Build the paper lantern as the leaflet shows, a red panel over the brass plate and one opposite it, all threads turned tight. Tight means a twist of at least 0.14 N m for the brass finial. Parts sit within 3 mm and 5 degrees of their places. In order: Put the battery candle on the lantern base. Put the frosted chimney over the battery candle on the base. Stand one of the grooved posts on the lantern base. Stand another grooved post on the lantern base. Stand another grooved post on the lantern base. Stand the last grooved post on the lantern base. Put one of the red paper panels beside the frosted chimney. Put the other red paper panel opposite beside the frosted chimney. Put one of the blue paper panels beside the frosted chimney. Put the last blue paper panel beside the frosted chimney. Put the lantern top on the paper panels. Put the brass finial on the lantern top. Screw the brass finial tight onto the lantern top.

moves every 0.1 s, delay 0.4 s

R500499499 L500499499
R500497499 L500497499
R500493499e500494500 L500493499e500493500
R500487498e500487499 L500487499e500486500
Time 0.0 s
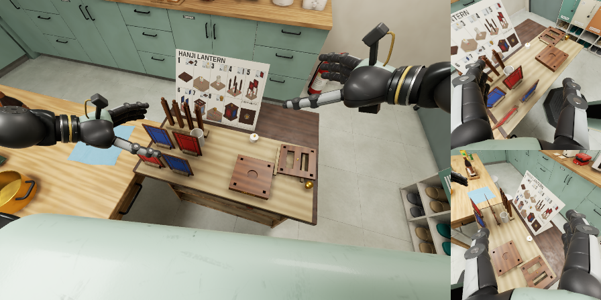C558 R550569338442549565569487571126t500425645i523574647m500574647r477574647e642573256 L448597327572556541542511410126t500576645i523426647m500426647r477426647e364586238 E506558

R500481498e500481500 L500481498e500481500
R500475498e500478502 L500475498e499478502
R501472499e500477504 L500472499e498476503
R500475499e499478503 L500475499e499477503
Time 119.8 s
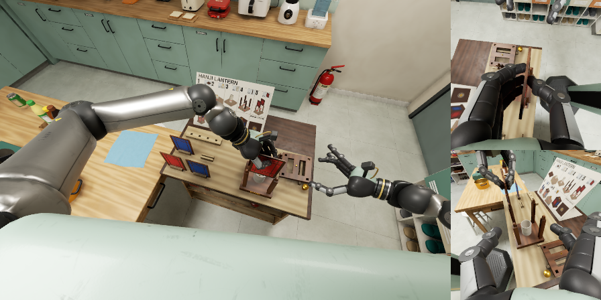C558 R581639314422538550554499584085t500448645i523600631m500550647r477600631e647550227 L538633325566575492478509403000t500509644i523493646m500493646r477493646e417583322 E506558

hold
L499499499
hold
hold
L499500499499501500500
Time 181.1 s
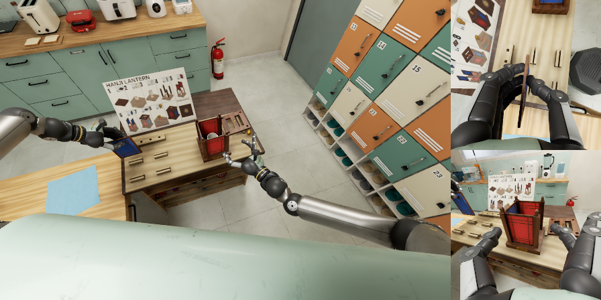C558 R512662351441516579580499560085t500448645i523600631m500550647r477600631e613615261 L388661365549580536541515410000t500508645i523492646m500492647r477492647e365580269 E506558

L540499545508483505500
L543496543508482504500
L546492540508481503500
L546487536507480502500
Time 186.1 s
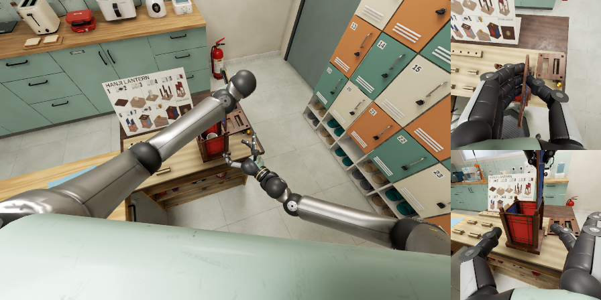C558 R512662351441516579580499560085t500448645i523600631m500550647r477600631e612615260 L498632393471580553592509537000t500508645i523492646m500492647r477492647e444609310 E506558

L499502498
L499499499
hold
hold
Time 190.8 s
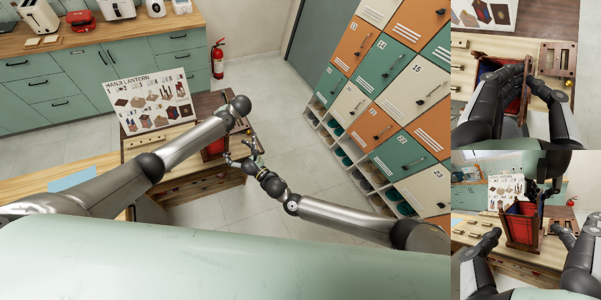C558 R512662351441516579580499560085t500448645i523600631m500550647r477600631e612615260 L498657393472582551593509537000t500508645i523492646m500492647r477492647e445614305 E506558

L500517499
L500525500
L499525499
L499518498
L499511498
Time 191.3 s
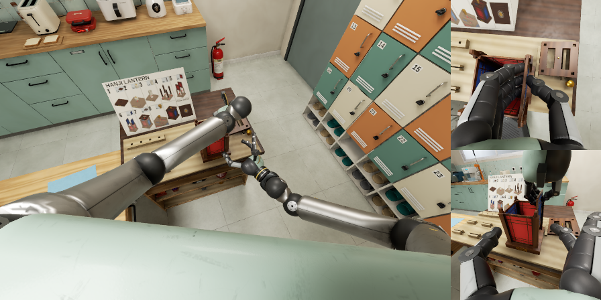C558 R512662351441516579580499560085t500448645i523600631m500550647r477600631e612615260 L498659393471581551592510537000t500508645i523492646m500492647r477492647e446614305 E506558

L499506499
hold
hold
hold
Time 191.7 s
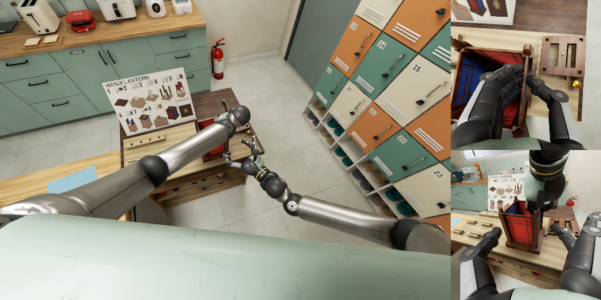C558 R512662351441516579580499560085t500448645i523600631m500550647r477600631e612615260 L498669393471581551592510537000t500508645i523492646m500492647r477492647e448615303 E506558

hold
hold
Lt500490495i500506497m500507497r500507497
Lt500499500i500501500m500501500r500501500
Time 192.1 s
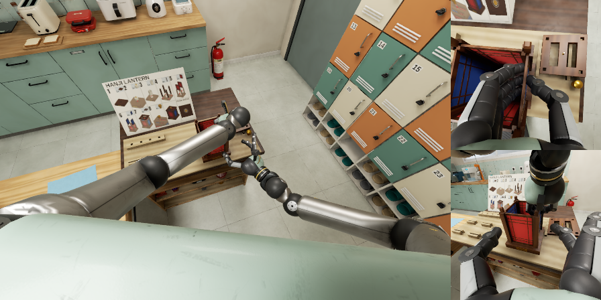C558 R512662351441516579580499560085t500448645i523600631m500550647r477600631e612615260 L498671394471581551592510537000t500508645i523492646m500492647r477492647e448615303 E506558

Lt500501500i500499500m500499500r500499500
R499498499 L499498499
R499492499 L499494499t500500499i500499500m500499500r500499500
R499484499 L499487499t500501500i500499500m500499500r500499500
R499475499 L499476499t500505499i500495499m500495499r500495499
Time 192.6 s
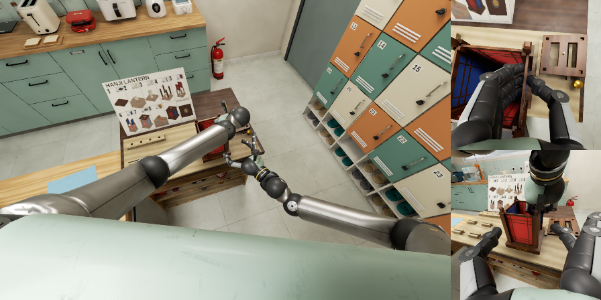C558 R512662351441516579580499560085t500448645i523600631m500550647r477600631e612615260 L498670394471581551592510537000t500509646i523491646m500492647r477492647e448615303 E506558

R500470499 L499468499t500510499i500491500m500492499r500492499
R499473499 L500461499i500491500
R499480499 L500460499t500506500i500494501
R499488499 L499467500i500499500
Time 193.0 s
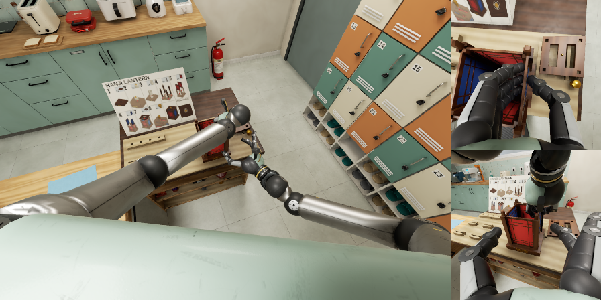C558 R512657350441516579580499560085t500448645i523600631m500550647r477600631e613614260 L498667393471581551592510537003t500511646i523489646m500490647r477490647e448615303 E506558

L498477500500499500500
L498488499i500501500
L499495499
hold
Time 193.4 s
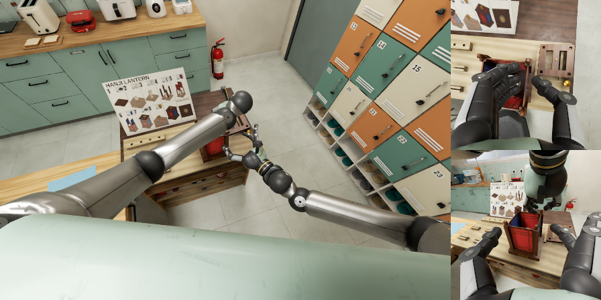C558 R512647351441516579580499560085t500448645i523600631m500550647r477600631e617610260 L498651393472581551593509537019t500519645i523481646m500483646r477483646e445613306 E506558

hold
hold
hold
hold
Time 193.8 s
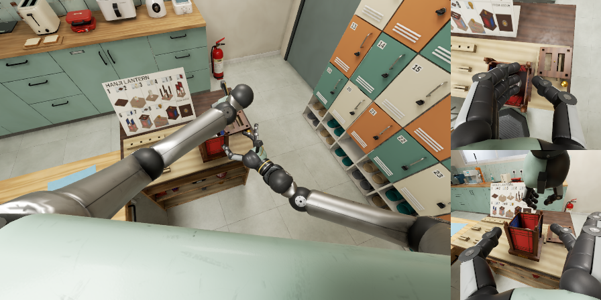C558 R512647351441516579580499560085t500448645i523600631m500550647r477600631e617610260 L498646394471581551592509537020t500519645i523482646m500482647r477482646e445612307 E506558

R498499499
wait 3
B502499501
B508494503
B516488507
B525481511
B533476514
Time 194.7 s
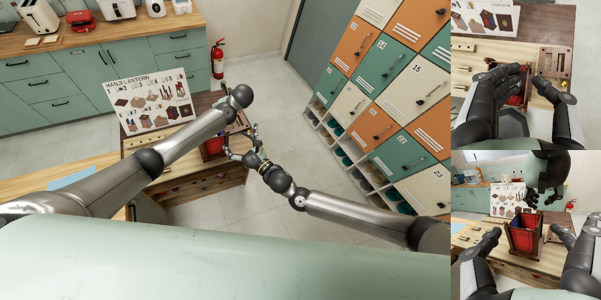C558 R512647351441516579580499560085t500448645i523600631m500550647r477600631e617610260 L498646394471581551592510537020t500519645i523482646m500482647r477482646e445611307 E506558

R502501501 B539471517
Re501498503 B545468520
B549465522
R499498499 B552463523
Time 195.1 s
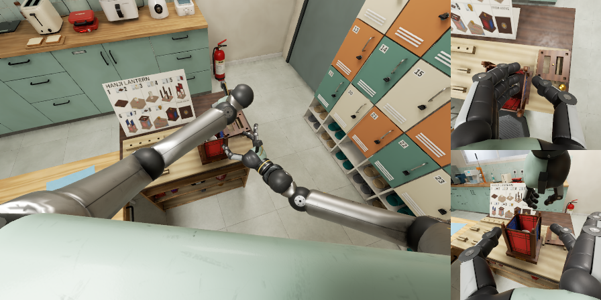C558 R512647352441516579580499560085t500448645i523600631m500550647r477600631e619611262 L498646395471581551592509537020t500519645i523482646m500482647r477482646e447612309 E506558

B554461524
B553462523
B551463523
B549465522
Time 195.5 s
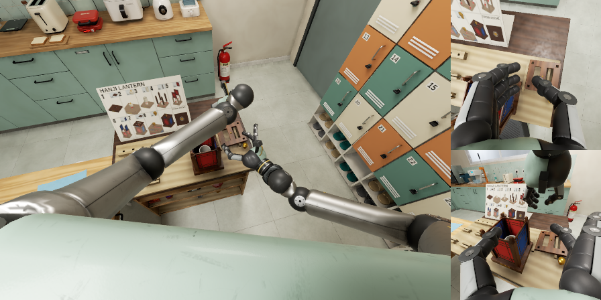C558 R511647351441516579580499560085t500448645i523600631m500550647r477600631e617610262 L498646394471581551592510537020t500519645i523482646m500482647r477482646e445611307 E506558

B544468519
B539472517
B531477514
B525481511
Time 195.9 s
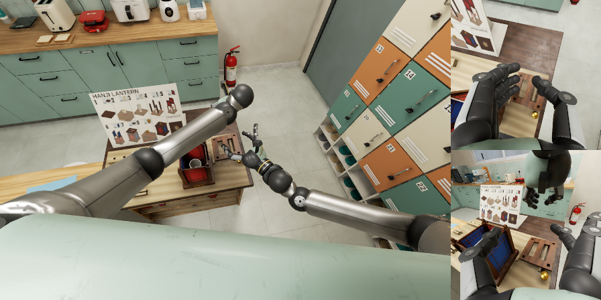C558 R511647351441516579580499560085t500448645i523600631m500550647r477600631e617610261 L498647393471581550592510537020t500519645i523482646m500482647r477482646e445611307 E506558

B516488507
B508495504
hold
hold
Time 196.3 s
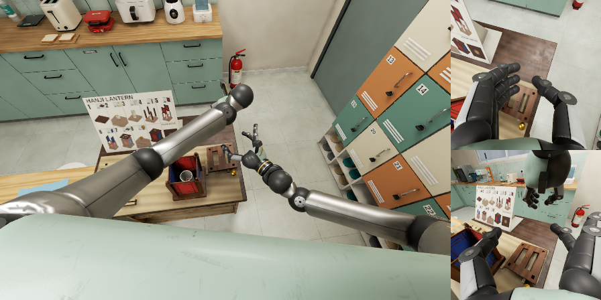C558 R511647350441516579580499560085t500448645i523600631m500550647r477600631e617610260 L497646393471581550592510537020t500519645i523482646m500482647r477482646e444611306 E506558

hold
hold
hold
hold
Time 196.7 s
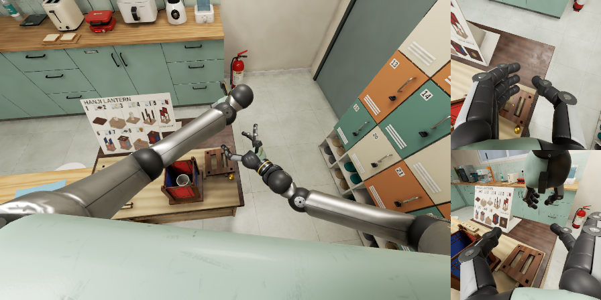C558 R511647350441516579580499560085t500448645i523600631m500550647r477600631e617610260 L497646393471581550592510538020t500519645i523482646m500482647r477482646e444612306 E506558

hold
hold
hold
hold
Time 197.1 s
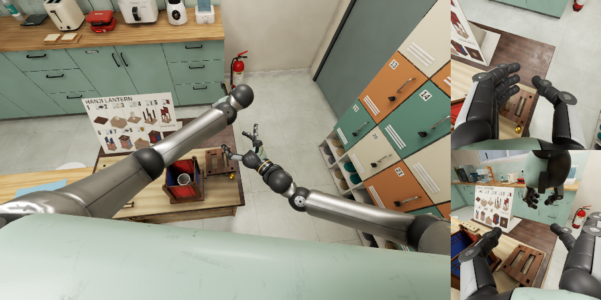C558 R512647351441516579580499560085t500448645i523600631m500550647r477600631e617610261 L498647394471581550592510537020t500519645i523482646m500482647r477482646e445611307 E506558

E512499
E539497
E573495
E601493
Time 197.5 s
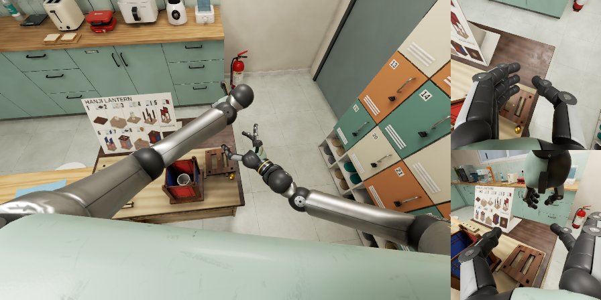C558 R512647351441516579580499560085t500448645i523600631m500550647r477600631e617610261 L498646393471581551592510537020t500519645i523482646m500482647r477482646e445611307 E506558

E612492
E602492
E574494
hold
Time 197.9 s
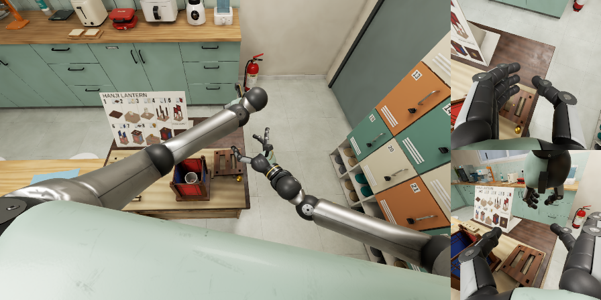C557 R527647348452516586587499549085t500448645i523600631m500550647r477600631e620610246 L519647392478581554596510525020t500519645i523482646m500482647r477482646e455612314 E513558

hold
hold
hold
hold
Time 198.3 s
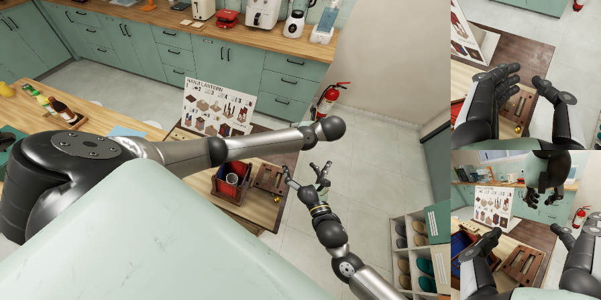C555 R572648326493516598600499507085t500448645i523600631m500550647r477600631e613610194 L584647370503581558598510481020t500519645i523482646m500482647r477482646e493612325 E538556

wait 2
R492502494500497500500 L503499500502506502500t500504500i500497500m500496500r500496500
R483506487500494500500 L507500501504513505500t500507500i500493500m500493500r500492500
R472512477500489500500 L513500502507522509500t500510500i500490500m500490500r500490500
R462516470500485500500 L518500502510530512500t500512500i500488500m500489500r500488500
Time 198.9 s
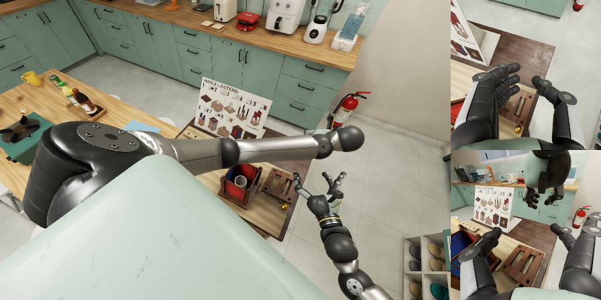C555 R578648322499516599600499501085t500448645i523600631m500550647r477600631e610611187 L592647364507581558596510476020t500519645i523482646m500482647r477482646e499612326 E542555

R457518465500482501500e503494489 L521502501512535514500t500513500i500488500m500488500r500488500
R453520463500481501500e504494492 L521506499512539516500t500513500i500488500m500488500r500488500
R455519465501481500500e502496495 L520508497511540517500t500513500i500488500m500488500r500488500
R459517469501483500500e500498498 L517511494511539517500t500513500i500488500m500488500r500488500
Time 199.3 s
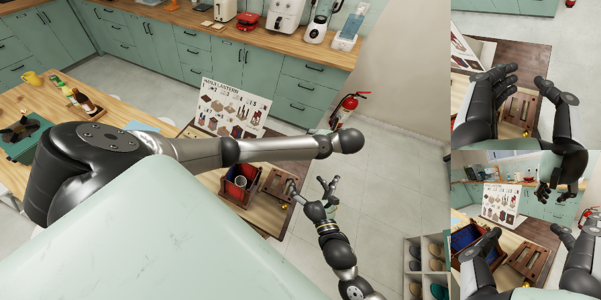C555 R571651316490516598599500511085t500448645i523600631m500550647r477600631e610610183 L596647365512578561589519458031t500525645i523476646m500476647r477476646e499611326 E542555

R468513475500487501500 L514514491511539518500t500513500i500488500m500488500r500488500
R478509483500491501500 L512516489510540519500t500513500i500488500m500488500r500488500
R489504492500495500500 L507519487508539519500t500513500i500488500m500488500r500488500e500491509
L502522485508539519500t500511500i500490500m500490500r500490500e500490510
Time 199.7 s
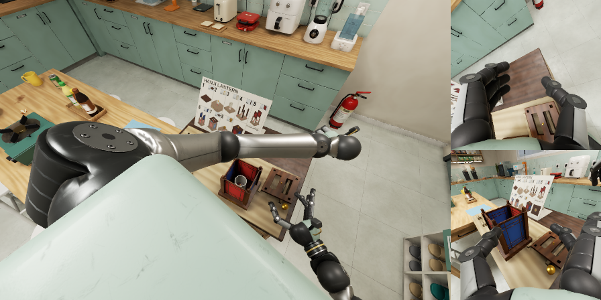C555 R551659301464515592593500536085t500448645i523600631m500550647r477600631e611608179 L606649365529572563547547425058t500538645i523463647m500463647r477463647e498609330 E542555

L497522485507538519500e500490509
R498499500 L492524484506538519500e501490509
L485524484504536518500e500490509
L480525483503537519500
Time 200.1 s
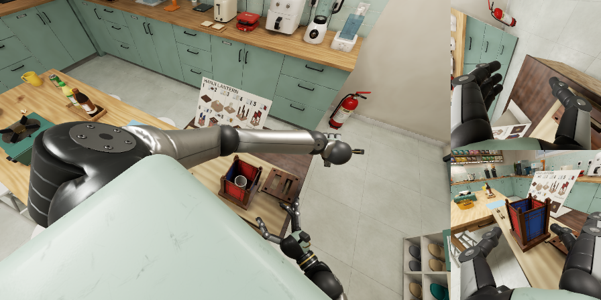C555 R542663293451515586587501549085t500448645i523600631m500550647r477600631e611608179 L612657360543573553484564425086t500552645i523448647m500449647r477448647e498605334 E542555

R499499500 L476523484502535518500
L471523486501535518500
L466521487499533517500
L462518487497533517500
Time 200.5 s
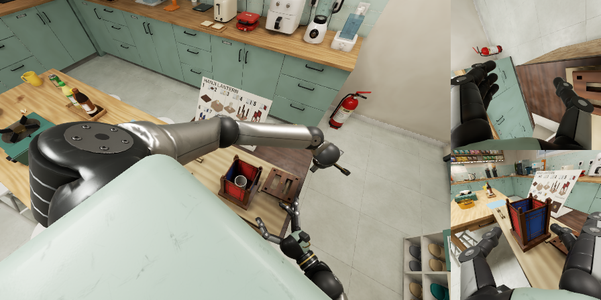C555 R541663293451515586587501549085t500448645i523600631m500550647r477600631e611608178 L609668352546581535431558458098t500559645i523442647m500443647r477443647e497601338 E542555

L459515488496531517500
L457515489495529516500e506488505
L465516491495524513500e508492501
L473519493496518510500
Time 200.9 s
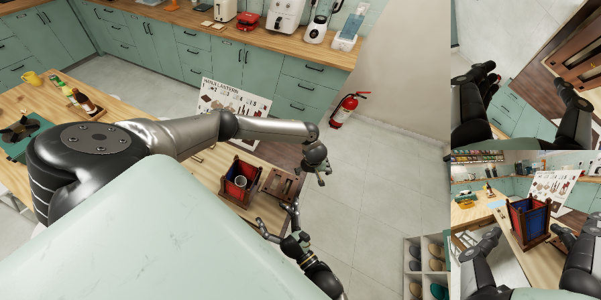C555 R541663293451515586587501549085t500448645i523600631m500550647r477600631e611608178 L597679345536592515407536503099t500559645i523442647m500443647r477442647e496597341 E542555

L485518495497510506500
L494514498499504503500
L498507499
hold
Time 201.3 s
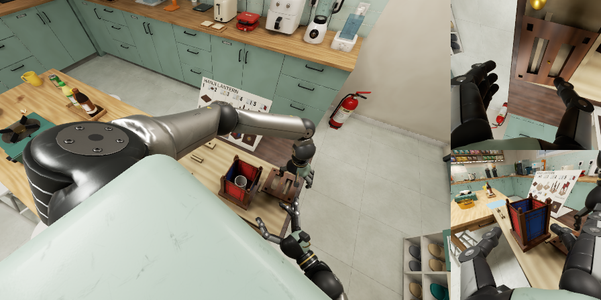C555 R542663293451515586587501549085t500448645i523600631m500550647r477600631e611608178 L580687341517598498411516542099t500560645i523442647m500443647r477442647e497594343 E542555

hold
hold
L501505499
L502511498499499500500
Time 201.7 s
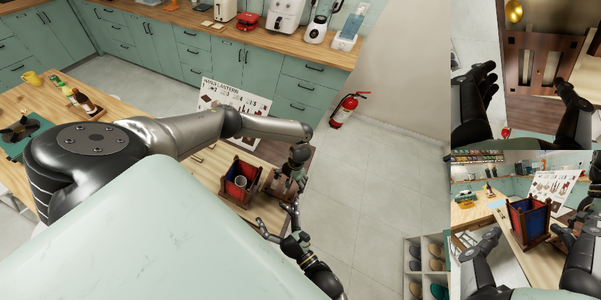C555 R541663293451515586587501549085t500448645i523600631m500550647r477600631e611608178 L576693339511599494415512550099t500560645i523442647m500443647r477442647e499595341 E542555

L502518497
L503522497499500499500
L502520497
L501513499
L499506499
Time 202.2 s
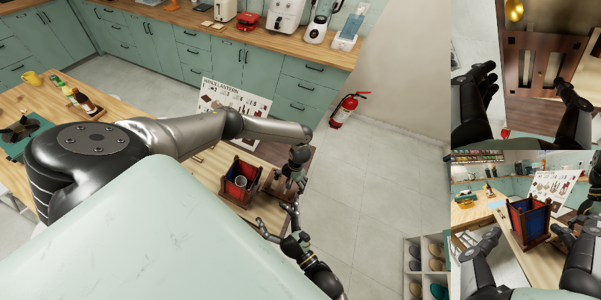C555 R541663293451515586587501549085t500448645i523600631m500550647r477600631e611608178 L577696339511599494414512550099t500560645i523442647m500443647r477442647e501596340 E542555

hold
hold
hold
L499500500t500497500i500501500m500501500r500501500
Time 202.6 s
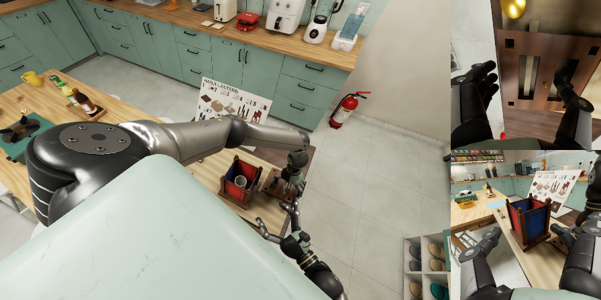C555 R541663293451515586587501549085t500448645i523600631m500550647r477600631e611608178 L578704338511599493414514549099t500560645i523442647m500443647r477442647e504599335 E542555

Lt500494500i500505500m500504500r500505500
hold
Li500505500m500504500r500505500
Li500505500m500504500r500505500
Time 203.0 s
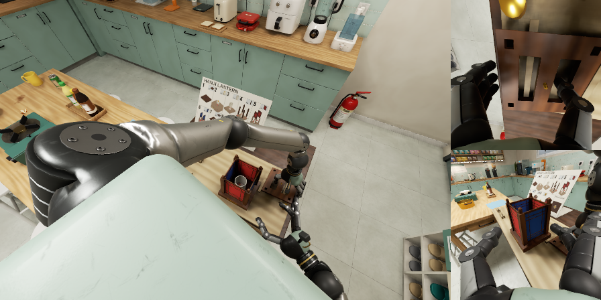C555 R541663293451515586587501549085t500448645i523600631m500550647r477600631e611608179 L578705338511599493414513550099t500560645i523442647m500443647r477442647e504599335 E542555

Lt500497500i500505500m500504500r500505500
Lt500497500i500505500m500504500r500505500
Lt500496500i500505500m500504500r500505500
Lt500498500i500505500m500505500r500505500
Lt500501500i500499500m500505500r500499500
